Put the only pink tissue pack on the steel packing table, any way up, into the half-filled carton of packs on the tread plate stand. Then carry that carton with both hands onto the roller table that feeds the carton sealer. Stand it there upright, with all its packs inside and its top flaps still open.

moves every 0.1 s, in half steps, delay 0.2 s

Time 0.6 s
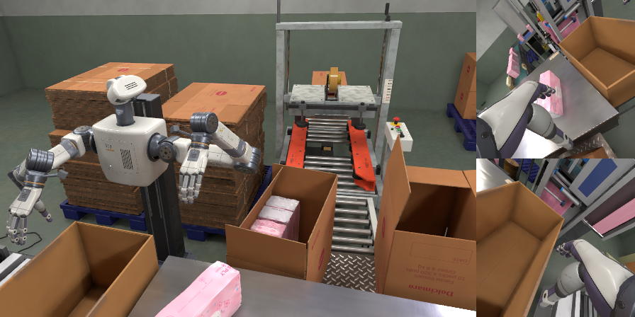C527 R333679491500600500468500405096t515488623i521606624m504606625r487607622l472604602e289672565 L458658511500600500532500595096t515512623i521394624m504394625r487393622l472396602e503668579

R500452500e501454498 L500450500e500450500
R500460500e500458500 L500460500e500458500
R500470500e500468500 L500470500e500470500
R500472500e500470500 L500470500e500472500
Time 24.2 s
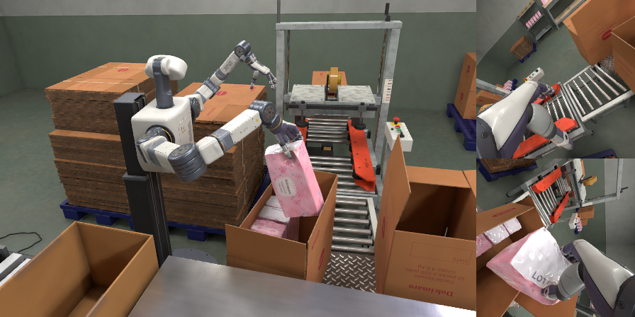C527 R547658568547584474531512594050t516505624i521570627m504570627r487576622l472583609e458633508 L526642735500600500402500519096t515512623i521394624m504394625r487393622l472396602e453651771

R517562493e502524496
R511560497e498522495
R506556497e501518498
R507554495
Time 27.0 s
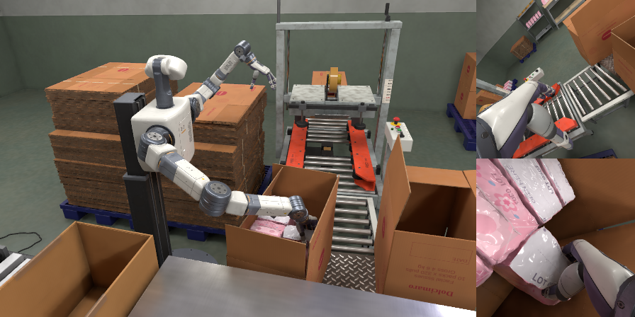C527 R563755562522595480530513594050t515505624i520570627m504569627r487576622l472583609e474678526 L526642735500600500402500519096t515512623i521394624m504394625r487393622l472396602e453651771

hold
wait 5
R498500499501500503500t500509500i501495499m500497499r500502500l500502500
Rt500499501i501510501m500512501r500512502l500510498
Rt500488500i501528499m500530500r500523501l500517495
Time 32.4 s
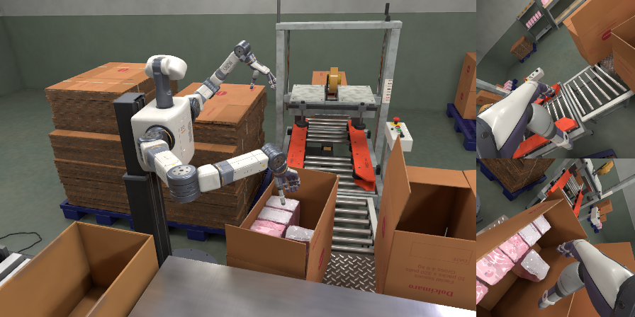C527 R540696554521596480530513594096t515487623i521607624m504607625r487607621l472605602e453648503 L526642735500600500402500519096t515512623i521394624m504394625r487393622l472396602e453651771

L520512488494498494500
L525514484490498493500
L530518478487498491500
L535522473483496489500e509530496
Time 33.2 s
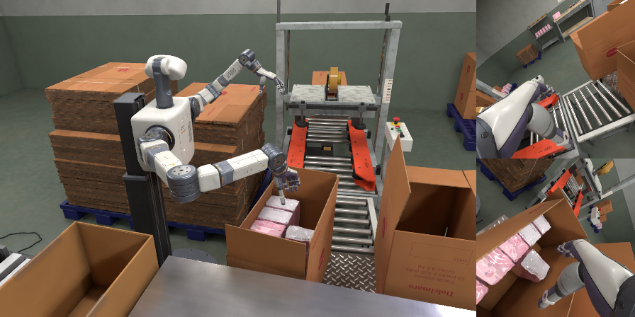C527 R540696554521596480530513594096t515487623i521607624m504607625r487607621l472605602e453648503 L538649726512598484402514514096t515512623i521394624m504394625r487393622l472396602e454658770

L544526435470500484500e516546488
L545522426468502483500e519548485
L541518416464504483500
L537514406460506481500
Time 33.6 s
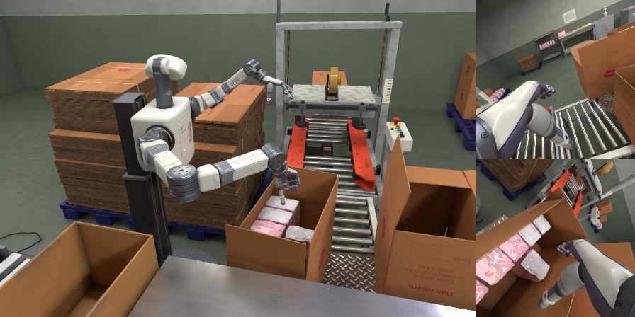C527 R540696554521596480530513594096t515487623i521607624m504607625r487607621l472605602e453648503 L548654713522591464404527510096t515512623i521394624m504394625r487393622l472396602e457666768

L530508395458510482500e525554475
L520500388456514481500e526546473
L511490383455516478500e527546471
L508482388462516470500e532544467
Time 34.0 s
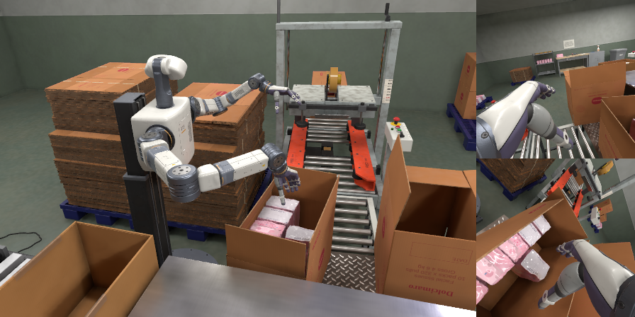C527 R540696555521596480530513594096t515487623i521607624m504607625r487607621l472605602e453648503 L556656691530573438410542506096t515512623i521394624m504394625r487393622l472396602e463676764

L512472402474512456500e534536466
L518464421491506441500e536526467
L521460441510500428500e536516472
L517462452521496420500e535508473
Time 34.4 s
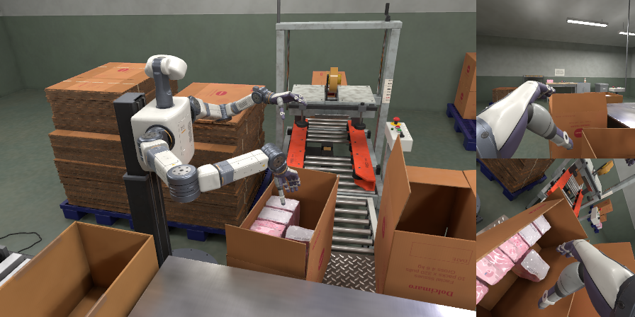C527 R540696554521596480530514594096t515487623i521607624m504607625r487607621l472605602e453648503 L559650667539547421425566503096t515512623i521394624m504394625r487393622l472396602e470685757

L509464450528494415500e534504475
L497466443532496413500
L482474433534500412500
L468486425536504413500
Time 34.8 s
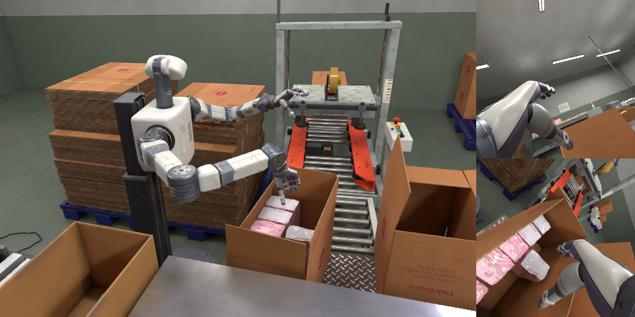C527 R540696555521596480530514594096t515487623i521607624m504607625r487607621l472605602e453648503 L563641656564529429475595517096t515512623i521394624m504394625r487393622l472396602e477687751

L454498418537508411500e534492475
L442512414538512409500e535490473
L432528411541516408500e536488472
L428546411543522409500e536484472
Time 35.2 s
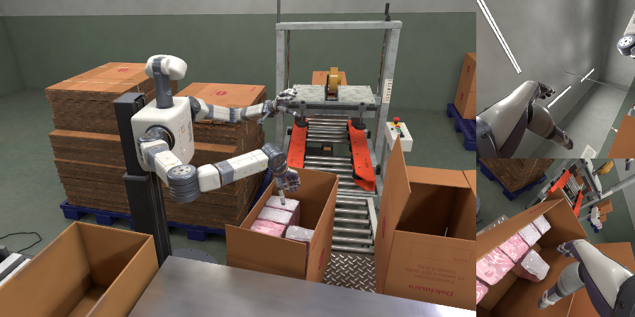C527 R540696554521596480530513594096t515487623i521607624m504607625r487607621l472605602e453648503 L555638640572502430538582542096t515512623i521394624m504394625r487393622l472396602e485686746

L423564415543526412500e536482472
L422576421543530412500e537478470
L425584429544534415500e539474466
L428592436546538416500e542470461
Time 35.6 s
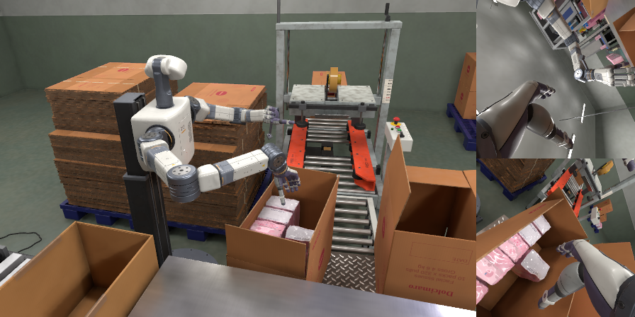C527 R540696554521596480530514594096t515487623i521607624m504607625r487607621l472605602e453648503 L539648620553483417584524549096t515512623i521394624m504394625r487393622l472396602e493683740

L437594448546538420500e541468458
L449596461547538423500
L463598475546538425500
L479596489546538427500
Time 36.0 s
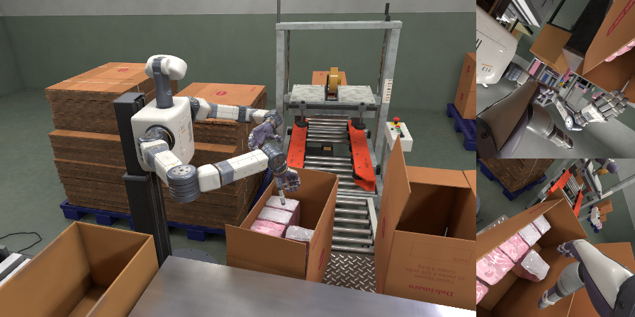C527 R540696554521596480530513594096t515487623i521607624m504607625r487607621l472605602e453648503 L522668607518491402587456521096t515512623i521394624m504394625r487393622l472396602e501678732

L496590500549536431500
L512582511550534434500e528458461
L527570522550532438500e524464461
L539558528549528440500
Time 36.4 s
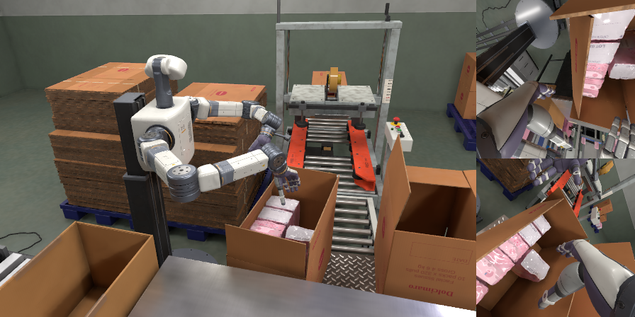C527 R540696554521596480530513594096t515487623i521607624m504607625r487607621l472605602e453648503 L518690605493523403551417477096t515512623i521394624m504394625r487393622l472396602e508668723

L549546531548526442500
L554532534546522445500
L558518536545520447500
L559504534543516450500
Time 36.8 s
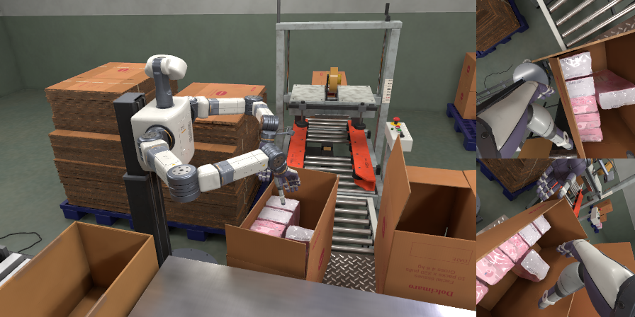C527 R540696554521596480530513594096t515487623i521607624m504607625r487607621l472605602e453648503 L527703612492559420505420441096t515512623i521394624m504394625r487393622l472396602e513660715

L558494532539512458500e509468471
L556488531535510460500e506476476
L553482529534510462500
L546478525530508466500
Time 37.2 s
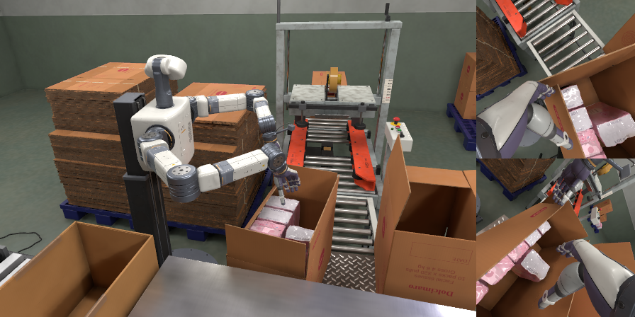C527 R540696554521596480530513594096t515487623i521607624m504607625r487607621l472605602e453648503 L540705621508581442473445421096t515512623i521394624m504394625r487393622l472396602e515651709

L539474521525506470500
L533474518523504474500
L528478515519502478500e500484487
L521482511514500483500e500490491
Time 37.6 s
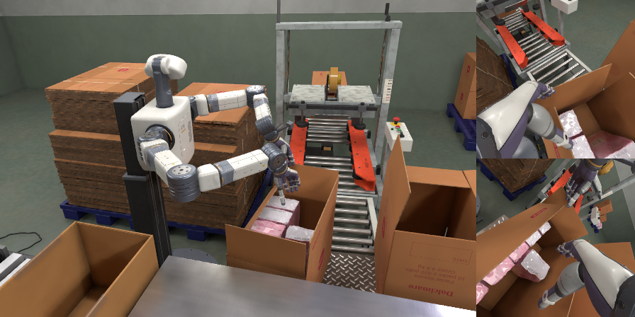C527 R540696554521596480530513594096t515487623i521607624m504607625r487607621l472605602e453648503 L550700627526587459458472414096t515512623i521394624m504394625r487393622l472396602e516645705

L516484509511500488500e500494496
L510486503507502490500
L504496502
L502500501501500498500
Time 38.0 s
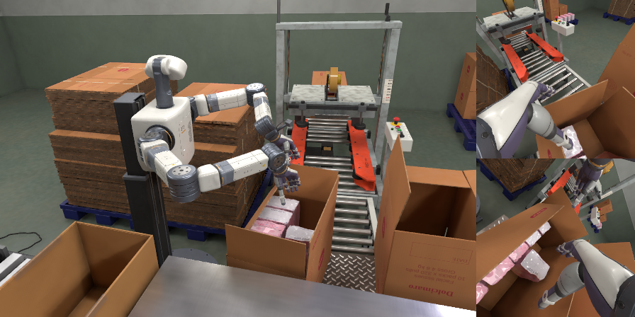C527 R540696554521596480530513594096t515487623i521607624m504607625r487607621l472605602e453648503 L555696629536588468454486412096t515512623i521394624m504394625r487393622l472396602e516642703

hold
hold
hold
R493500492499502497500t500511502i500491502m500490500r500491500l500493504 Lt500491501i500509501m500509500r500509500l500507504
R485500482500502496500t500514502i500488502m500487500r500488500l500491505 Lt500489501i500512501m500512500r500512500l500509505
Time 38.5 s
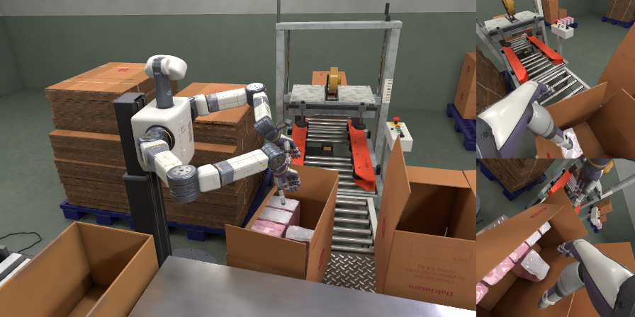C527 R540696554521596480530513594096t515487623i521607624m504607625r487607621l472605602e453648503 L556696630537587468454488412096t515512623i521394624m504394625r487393622l472396602e516642703

R472500469500502491500t500514501i500491501m500488500r500488500l500491504 Lt500487501i500514501m500512500r500512500l501509504
R459500457500502488500t500509500i500489500m500488500r500488500l500490504 Lt500488500i500511500m500512500r500512500l501510504
R445500443501502485500i500489500m500488500r500488500l500491503 L498498499t500488500i500511500m500512500r500512500l500508503
R434500432501504482500i500489500m500489500r500490500l500491502 Lt500496500i500501500m500501500r500506500l500505502
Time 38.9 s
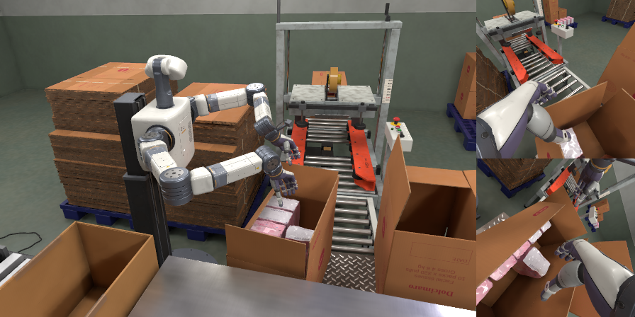C527 R536696550525595479532512594080t515500624i521595626m504594625r487595621l472595607e448649500 L556696629537587468454488412078t515500624i521408626m504406625r488406622l472405607e516642703

R427502424502506480500t500502498i500496500m500495500r500495500 Lt501481499i500509500m500505500r500506500l500506500
R426500423500504479500t500508500i500496500m500497500r500497500l500497500 Lt500495500i500502500m500502500
R429502425499504481500t500511500i500495499m500497499 Lt501479497i500512499m500508499
R433502427501504482500t500504500i500498500m500499500 Lt499506500i500499500m500503500
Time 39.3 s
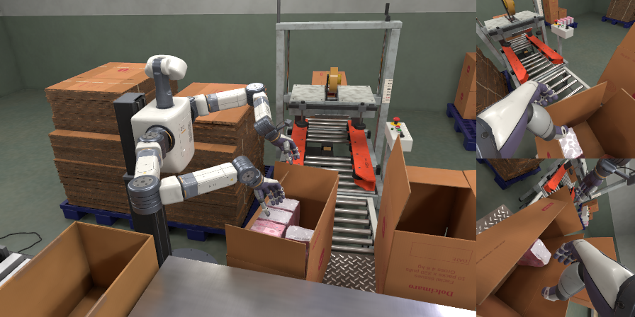C527 R522696535537590479537506593064t515505624i521584626m504583625r487583621l472585609e425651493 L555695629537587468454488412055t516485624i521417626m504414625r488416622l473414610e516642703

R442502439501504485500t500505500i500497500m500498500 Li500499500
R453502452500504487500t500499500i500501501m500501501 Lt499511501
R469502465500502491500i500501500
R481502476498500495500m500501500 L500502500
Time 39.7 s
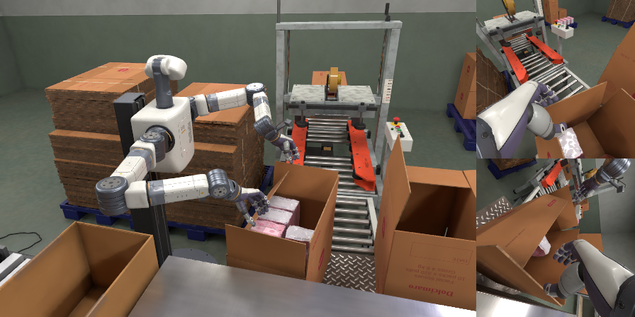C527 R509696520548585478540501592053t515513625i521581625m504581625r487582621l473584609e401651493 L555695629537587468454488412052t515486624i521419626m504418625r488418622l472416609e516642703

R492500489499500497500
hold
R500500500
hold
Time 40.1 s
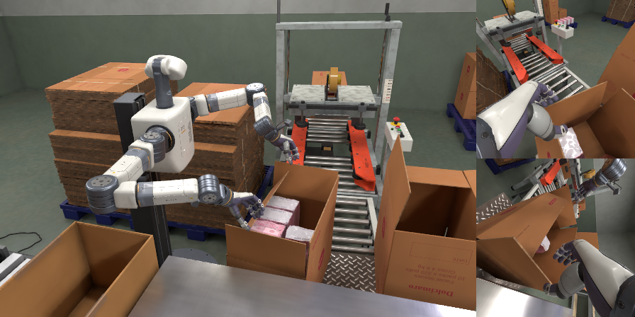C527 R505696516551583477540500592055t515512625i521582625m504582625r487582621l473584609e393651494 L555696629537587468454488412055t515488624i521419626m504418625r488418622l472416609e516642703

hold
R503504499503500504500 L503500504
R505510498504500509500 L507502508
R508518498508500515500 L513504514
R511526497509500521500 L516506520
R512538495511500526500 L517512523
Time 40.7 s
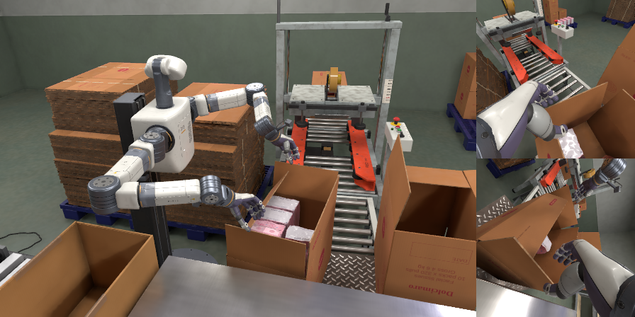C527 R506697516548585479540500592055t515512625i521582625m504582625r487582621l473584609e395651494 L556696630537587468454488412055t515488624i521419626m504418625r488418622l472416609e516642703

R512546495512502527500 L516518520
R505548498512502525500 L513526514
R500546500507500520500 L507534508
R489538503506500515500 L501542503
